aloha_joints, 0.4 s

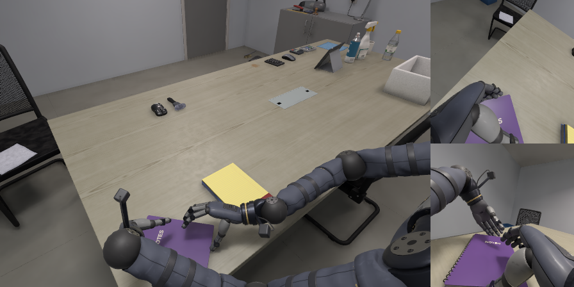R joints 55 -15 -89 70 -14 -35 103, 472 369 46, 17 69 -70, 77 35 54, 86, tips 15 -11 123, 21 91 126, 4 90 125, -12 91 122, -28 92 108. L joints 31 25 34 81 39 -99 38, 571 458 63, 22 -78 -59, -70 -54 47, 90, tips 15 5 124, 21 -98 125, 4 -100 125, -13 -106 120, -27 -102 103. Torso joints 570. Camera 141 573 680, 62 -48 -62, -61 -79 1
[0.541, 0.439, 0.593, 1.420, 0.685, -1.731, 0.664, 0.93, 0.015, 0.005, 0.124, 0.021, -0.098, 0.125, 0.004, -0.100, 0.125, -0.013, -0.106, 0.120, -0.027, -0.102, 0.103, 0.968, -0.263, -1.559, 1.226, -0.243, -0.618, 1.797, 0.90, 0.015, -0.011, 0.123, 0.021, 0.091, 0.126, 0.004, 0.090, 0.125, -0.012, 0.091, 0.122, -0.028, 0.092, 0.108, 0.570]

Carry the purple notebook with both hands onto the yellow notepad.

[0.593, 0.457, 0.576, 1.457, 0.686, -1.818, 0.735, 0.91, 0.015, 0.005, 0.124, 0.021, -0.099, 0.125, 0.003, -0.096, 0.126, -0.015, -0.091, 0.123, -0.030, -0.094, 0.107, 1.025, -0.265, -1.537, 1.279, -0.186, -0.674, 1.768, 0.74, 0.014, 0.011, 0.124, 0.021, 0.091, 0.126, 0.004, 0.090, 0.125, -0.012, 0.092, 0.122, -0.028, 0.093, 0.108, 0.571]
